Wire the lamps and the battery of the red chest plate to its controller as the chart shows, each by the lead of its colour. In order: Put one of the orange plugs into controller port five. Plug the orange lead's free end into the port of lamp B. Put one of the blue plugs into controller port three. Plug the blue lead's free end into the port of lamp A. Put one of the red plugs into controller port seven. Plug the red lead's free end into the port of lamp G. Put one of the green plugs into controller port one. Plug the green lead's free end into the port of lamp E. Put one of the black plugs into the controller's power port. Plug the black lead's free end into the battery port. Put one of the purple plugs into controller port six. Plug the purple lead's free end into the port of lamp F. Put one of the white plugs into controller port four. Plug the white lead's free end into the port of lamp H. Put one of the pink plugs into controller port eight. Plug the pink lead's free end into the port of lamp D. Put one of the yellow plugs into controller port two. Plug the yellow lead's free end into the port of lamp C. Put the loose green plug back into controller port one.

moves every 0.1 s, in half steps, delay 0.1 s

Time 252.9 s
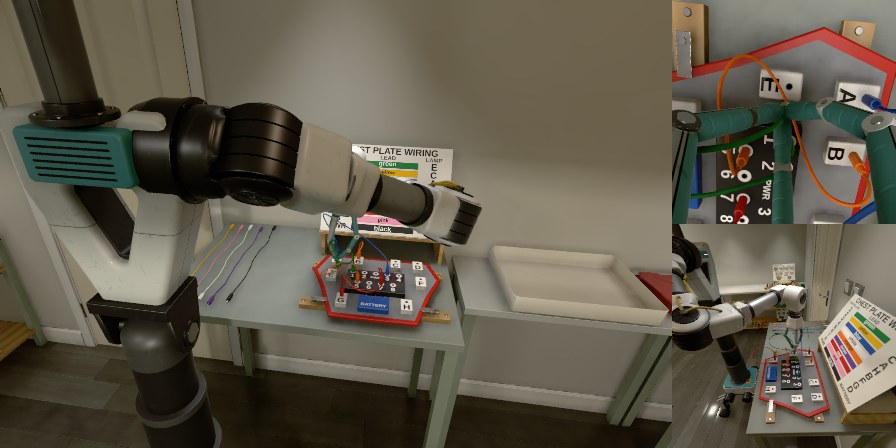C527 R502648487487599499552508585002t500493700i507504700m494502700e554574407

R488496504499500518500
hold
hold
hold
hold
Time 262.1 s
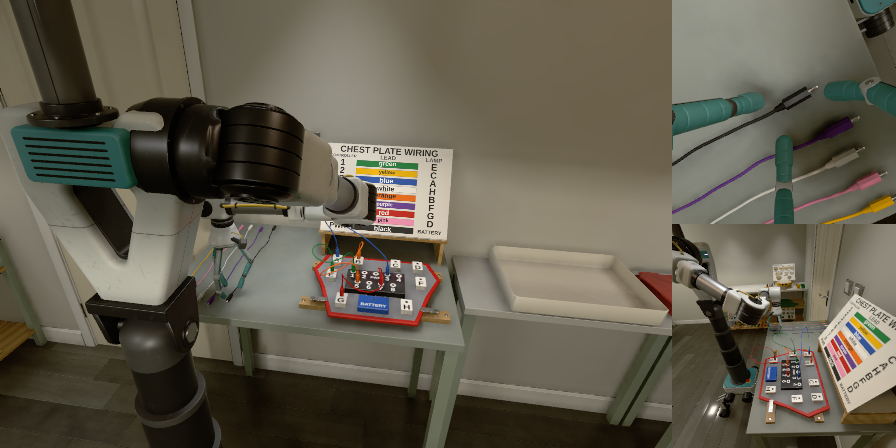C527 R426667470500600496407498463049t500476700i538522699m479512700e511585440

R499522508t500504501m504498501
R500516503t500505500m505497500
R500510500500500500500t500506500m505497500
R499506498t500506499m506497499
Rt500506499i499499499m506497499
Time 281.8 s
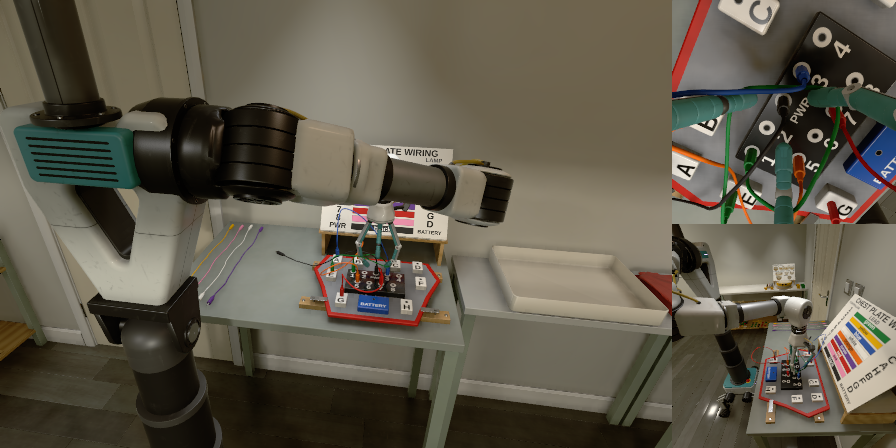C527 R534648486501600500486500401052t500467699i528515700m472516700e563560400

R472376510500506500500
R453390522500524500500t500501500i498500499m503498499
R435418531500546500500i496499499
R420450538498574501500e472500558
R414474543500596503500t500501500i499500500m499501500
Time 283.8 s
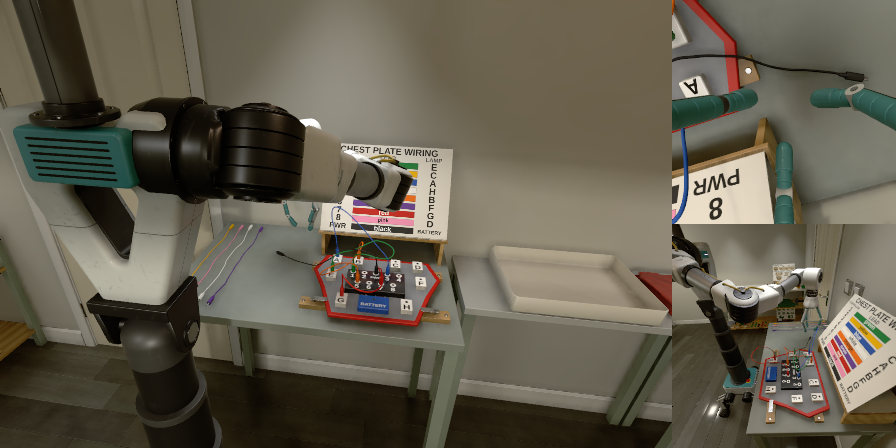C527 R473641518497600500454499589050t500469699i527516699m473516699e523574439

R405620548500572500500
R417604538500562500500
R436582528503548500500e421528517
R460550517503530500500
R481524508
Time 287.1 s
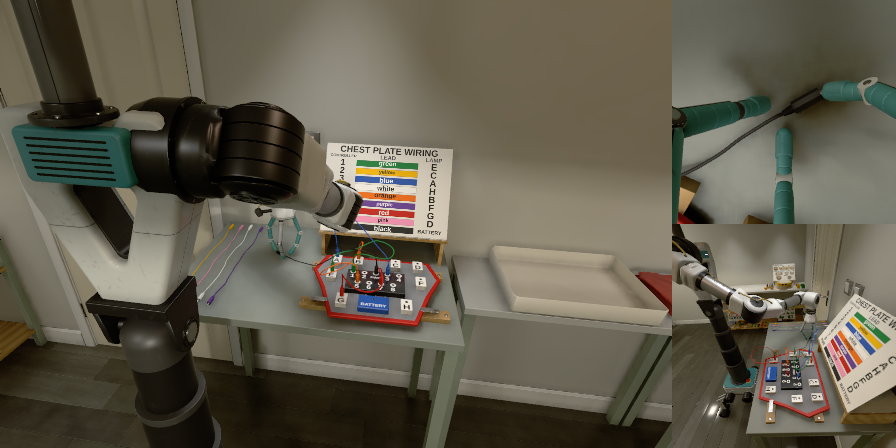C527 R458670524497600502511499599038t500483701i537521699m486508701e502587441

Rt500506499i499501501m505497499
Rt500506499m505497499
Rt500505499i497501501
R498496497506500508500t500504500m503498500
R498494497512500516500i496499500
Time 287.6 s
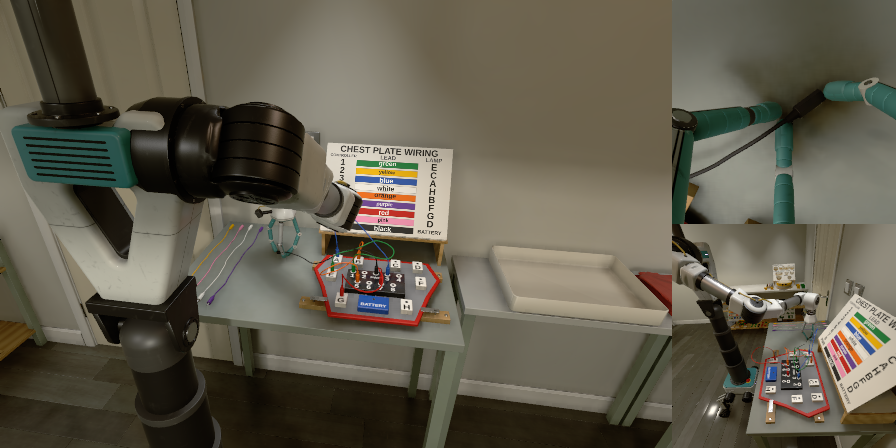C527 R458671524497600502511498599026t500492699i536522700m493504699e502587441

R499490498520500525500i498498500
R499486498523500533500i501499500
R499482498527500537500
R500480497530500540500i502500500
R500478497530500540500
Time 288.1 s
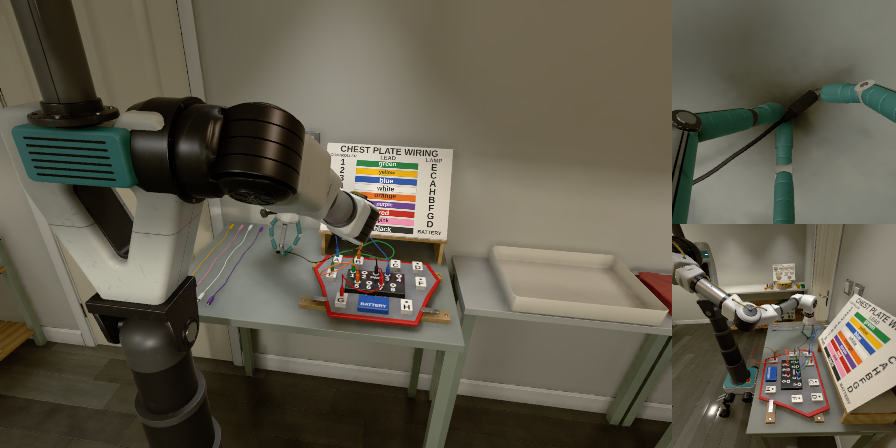C527 R456669525479597515513487598023t500494700i535521700m494503700e515593431

R502478496528500539500
R500482497521500527500
R500490497512500516500
R496494498
hold
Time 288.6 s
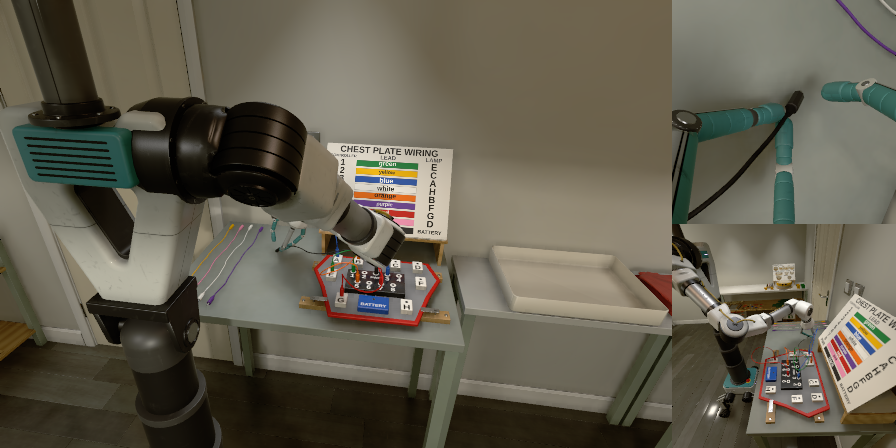C527 R456665526461587529516475596024t500494700i536521700m494503700e523597421

hold
hold
Ri493496500
R499498498i497498502
Ri497498502
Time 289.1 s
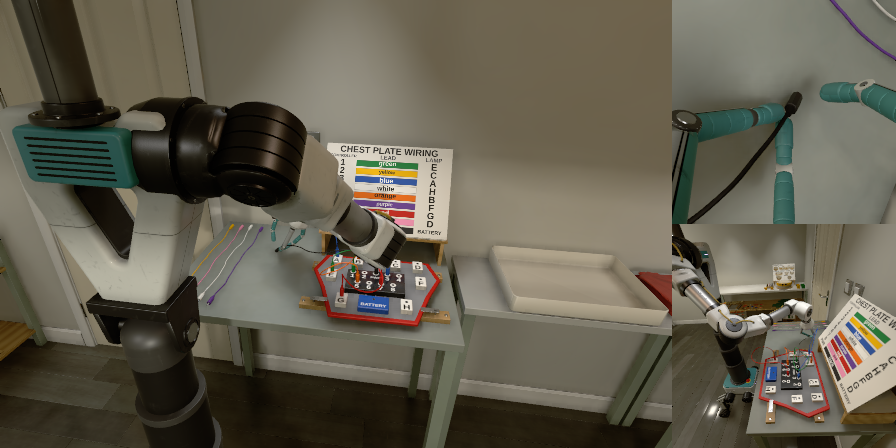C527 R455665526460587530516475595021t500494700i532518701m494503700e523597421

Ri497498501
Ri494497500
Ri494497500
Ri494497500
Ri494497500
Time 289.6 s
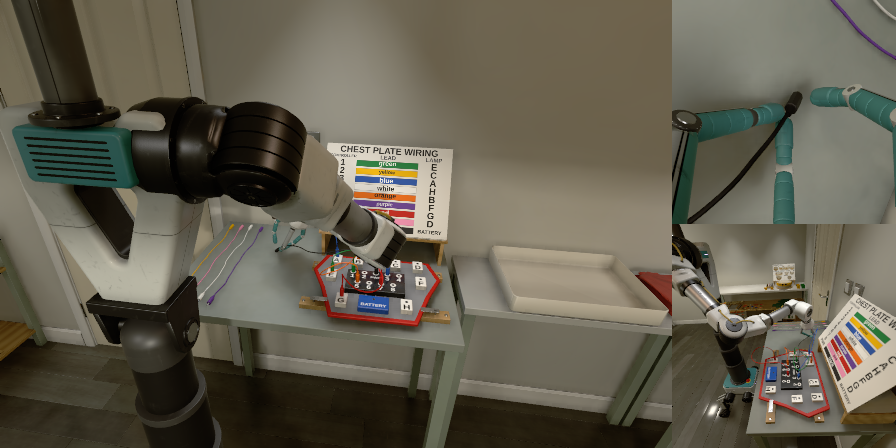C527 R455665526460587530516475595016t500494700i526515702m494503700e523597421

Ri494497500
Ri494496500
Ri494496500
Ri494496499
Ri494496499
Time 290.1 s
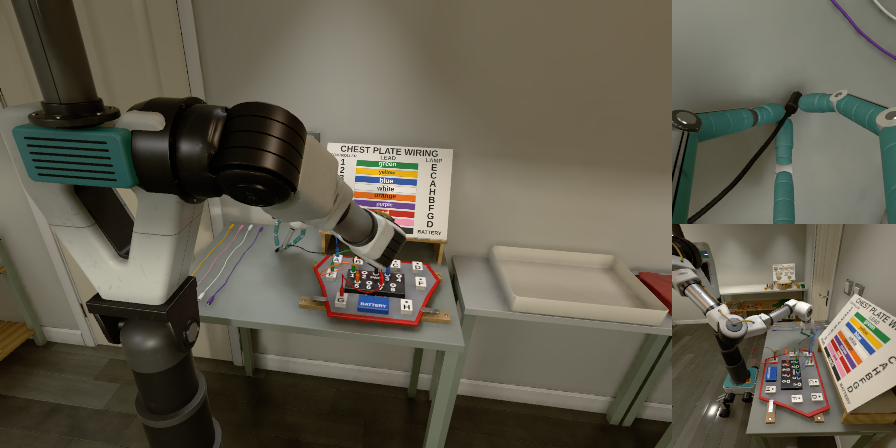C527 R455665526460587530516475595009t500494700i516509702m494503700e523597421

Ri494496499
Ri494497499
Ri494497499
Ri495497499
Ri494497499
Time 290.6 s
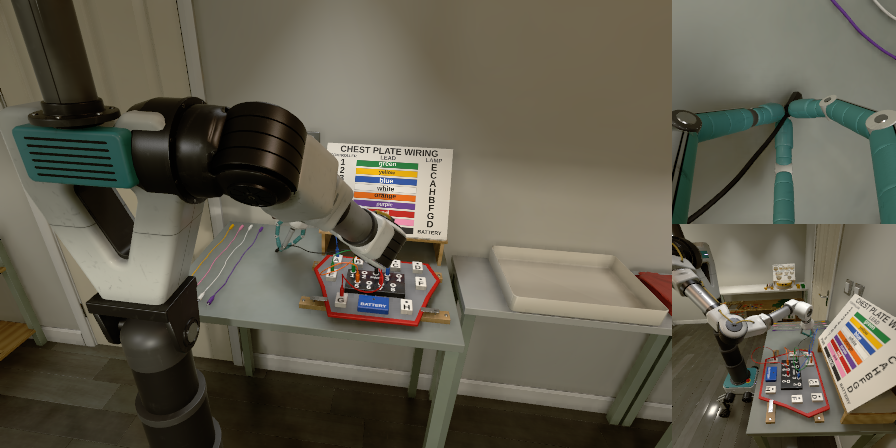C527 R455665526460587530516475595003t500493700i509505700m494503700e523597421

Ri493496498
Rm502500499
R499488498i493497498m503501499
R499476496m504501498e512488503
R510454487499502498500m505501498
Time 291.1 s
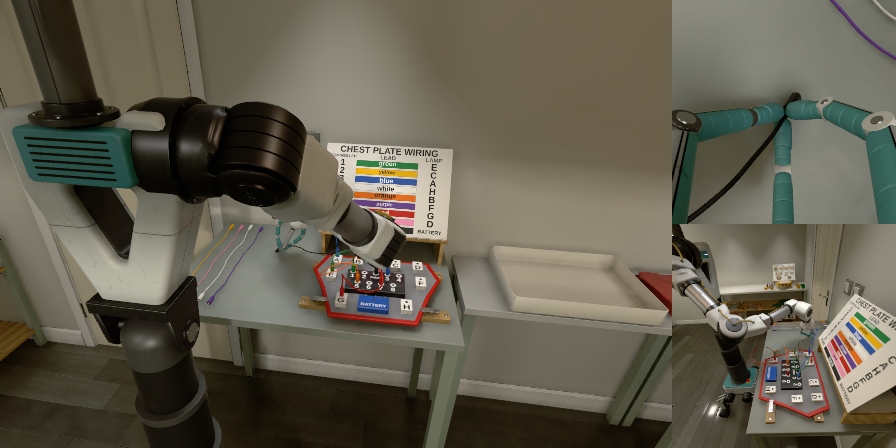C527 R456664526460587530517475595002t500493700i507504701m493503700e524597421

R521432475495502497500m507501498
R544410455492506493500t500501499i495497498
R560396437488508492500
R574386423486510488500
R581382415483510488500
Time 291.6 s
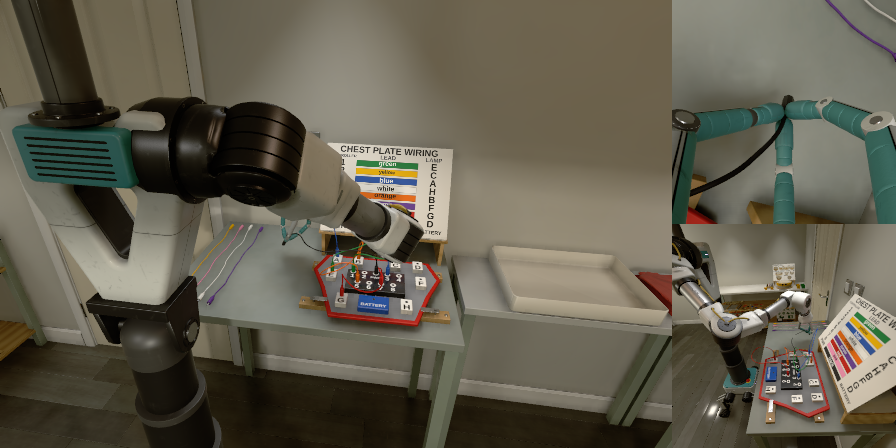C527 R465648517465590527520479596002t500493699i507504701m494504699e534590418

R587384413483510488500
R589392409482510487500
R594412402482512484500e577436452
R600436395482514481500e575438440
R607460387483516478500
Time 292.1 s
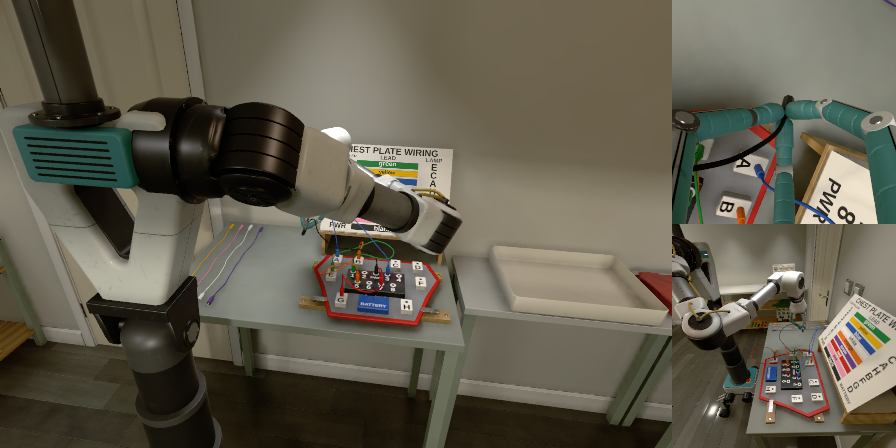C527 R484629499476595520526487596002t500493699i507504701m494504699e550579409

R611476383484516477500
R613484382483518475500
R615488381483518475500
R615490381484518474500
R613492382486518476500
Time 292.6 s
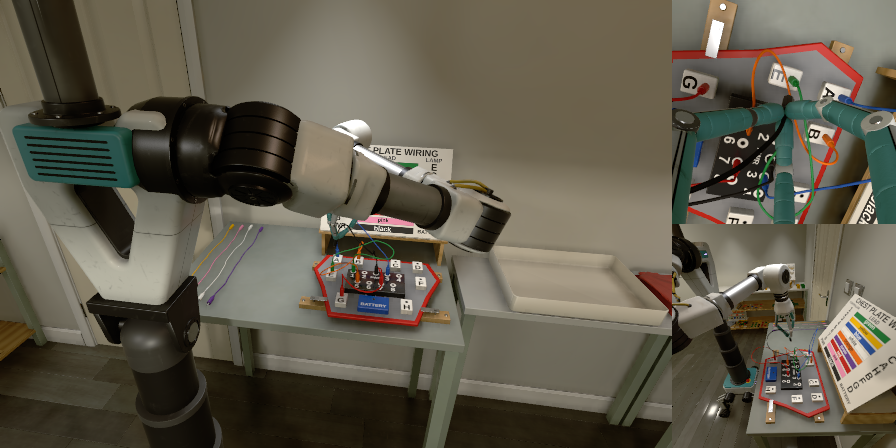C527 R508626476493599512536492593002t500493699i507504701m494504699e563568392

R606500390488518476500
R595514398491516476500
R573542421495512478500
R549572443498506481500
R525588467500502484500
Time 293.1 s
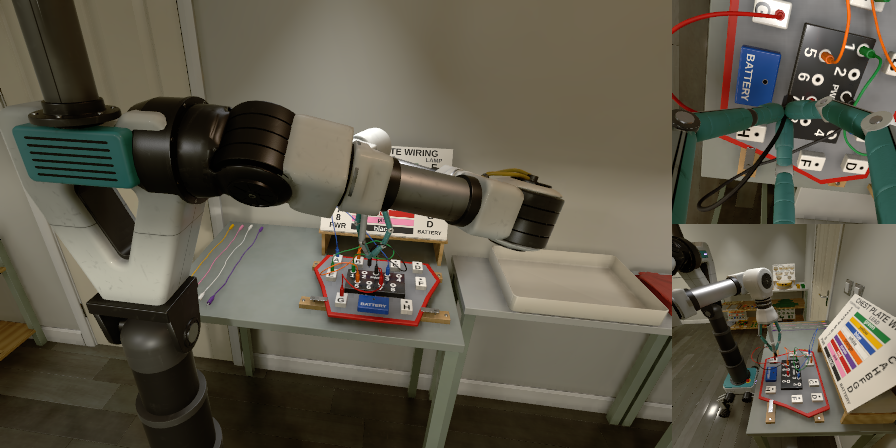C527 R527632457509599507544490589002t500493699i507504701m494504699e569558375

R511590481501500489500
R503572490504500492500
R498554494
R496532495
hold
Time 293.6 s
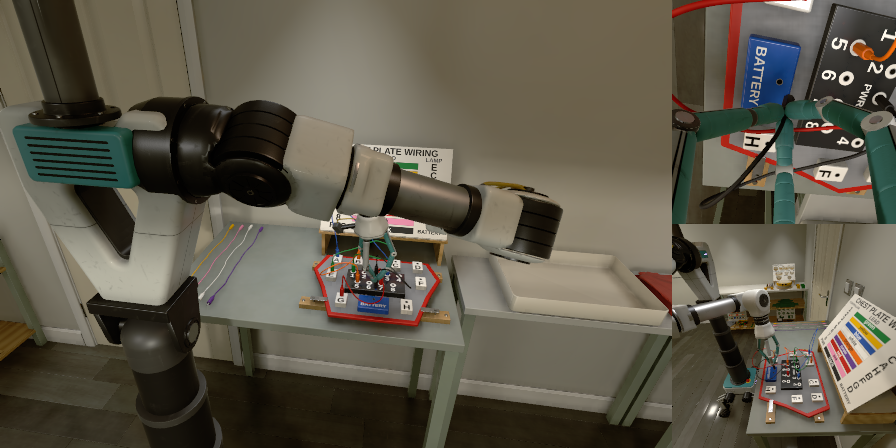C527 R529646455514599508543487589002t500493699i507504701m494504699e568562373

hold
hold
hold
hold
hold
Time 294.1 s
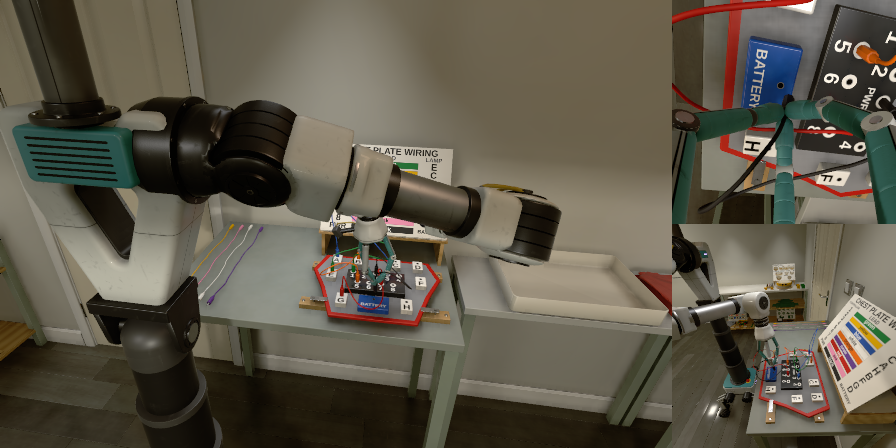C527 R529647455514599508543486589002t500493699i507504701m494504699e568563373

R498500501496500501500
R497502502488502502500
R497506505481502505500
R496508508475502507500
R498510507475502507500
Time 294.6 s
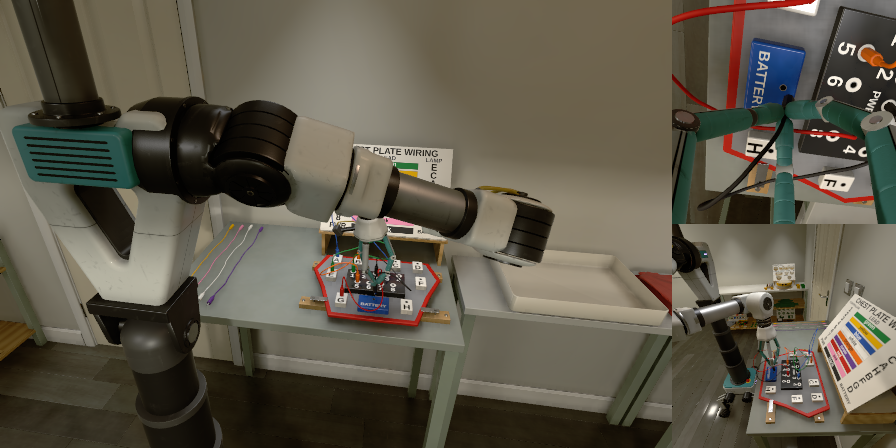C527 R529648455512599500544495590002t500493699i507504701m494504699e567566377

R497512505477502506500
R498512501
R502512499491500502500
R502512496500500503500
R503510495504500505500
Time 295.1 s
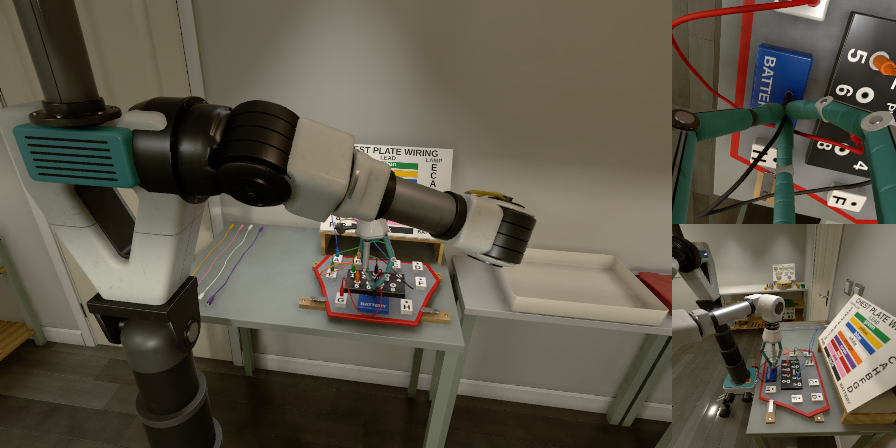C527 R529651455509599489545505589002t500493699i507504701m494504699e565569382

R503510495510500510500
R502510496514500512500
R502510496516500513500
R499510496514500512500
Rm500498500
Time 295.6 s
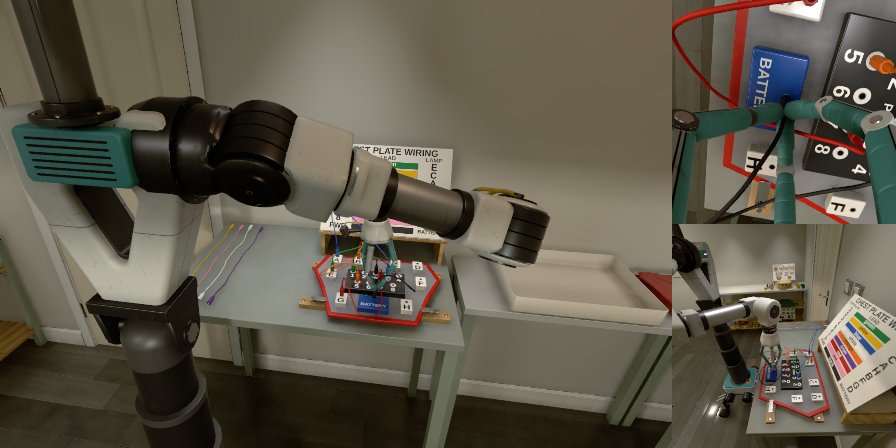C527 R529652455502600498545501590002t500493699i507503700m494505699e567565376

Rm500496501
R498504497t500503500m500494500
Rm501495500
Rt500503500i497499499m504495499
Rm506496498
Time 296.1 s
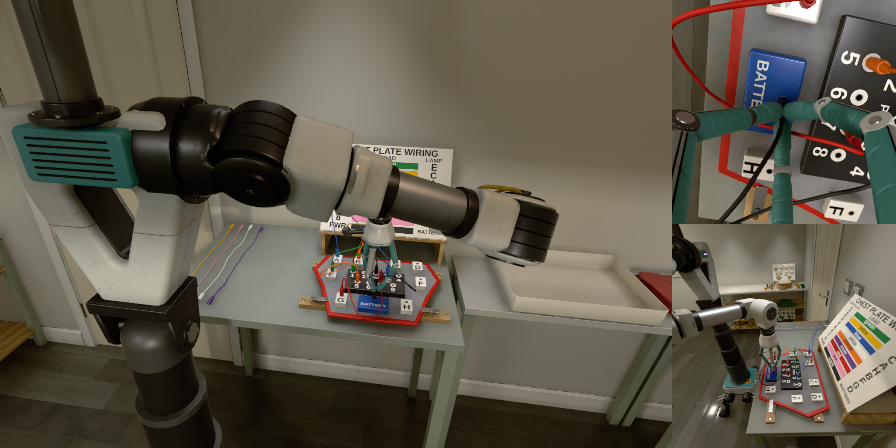C527 R529652455501600500544500590003t500493700i506503700m491503701e568563374

hold
hold
R498504497
R496506495
R496510495
R496512495
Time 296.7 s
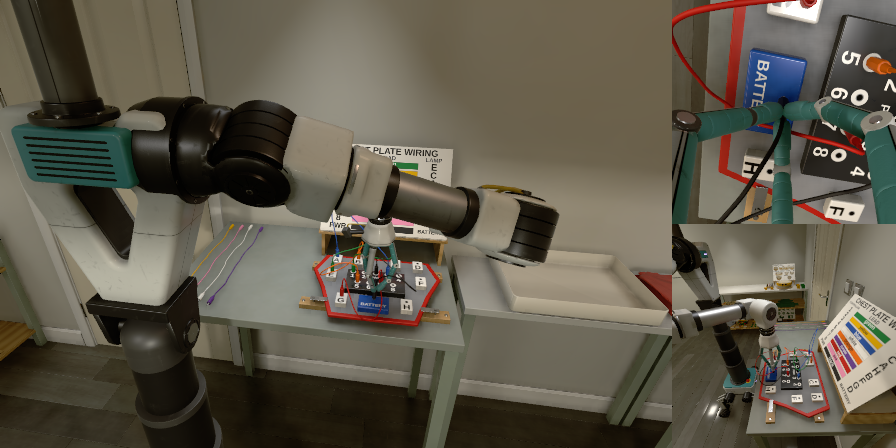C527 R529653455501600500544500590003t500492700i506503699m492503701e568563374

R496514495
R496516495t500502499
R496516495m504497499
R496518495m504498499
R496518495t500503498i497499499
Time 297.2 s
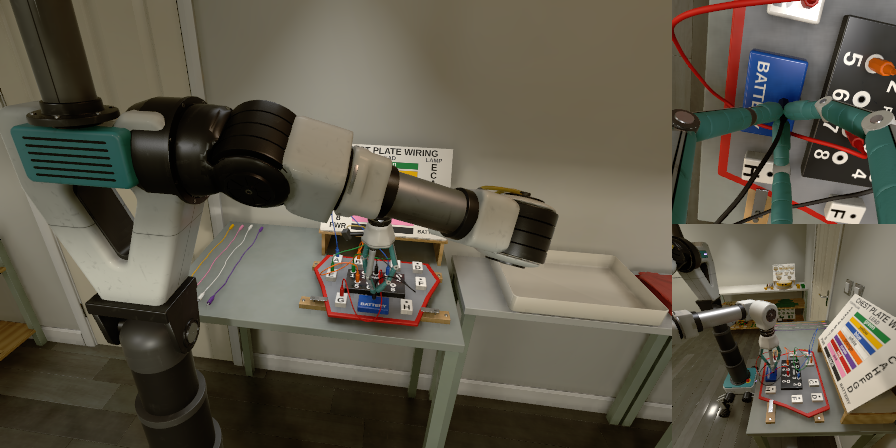C527 R529654455501600500544500590003t500492700i506503699m492502700e568564374

R496520495t500504498
R498514497t500505498
hold
R498508497
R498506497
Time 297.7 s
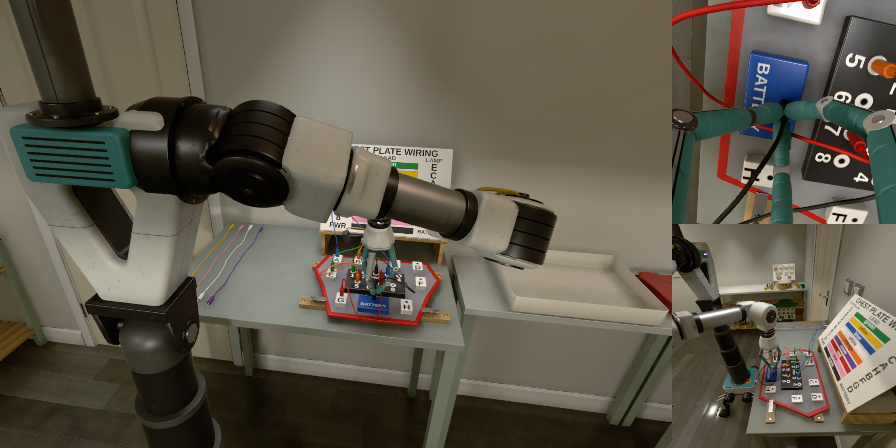C527 R529655455501600500544500590003t500493699i507503699m492502700e568565374

R499502498
R499500498e504490499
hold
hold
Rt500502500
Rt500502501
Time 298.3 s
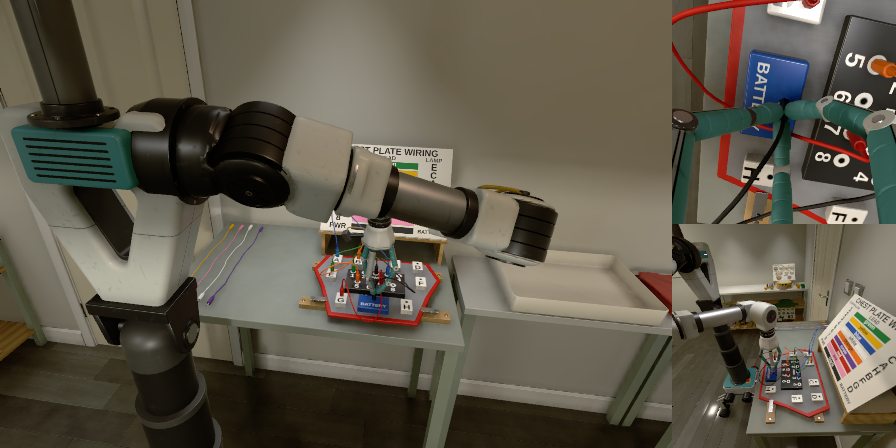C527 R529655455501600500544500590003t500492699i507503699m492502700e568564374

hold
Rt500503500
R496502498t500499499i501501500m500502499
Rt500492499i506505500m495506499
R496500498t500485499i512509500m489510499
R496488498t500481499i517511500m483513499
R496470498t500484500i515509500m485509500
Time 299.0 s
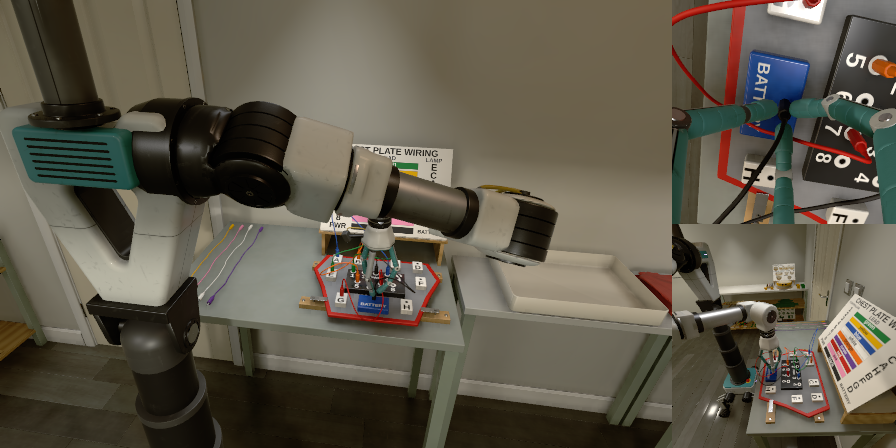C527 R529655455500600499544500590025t500481699i516510699m485510699e568564374

R497438500t500491500i509504500m491504500
R494408499i503501500
R483382501500498500500
R464374500500492500500
R428394503500472500500t500501500
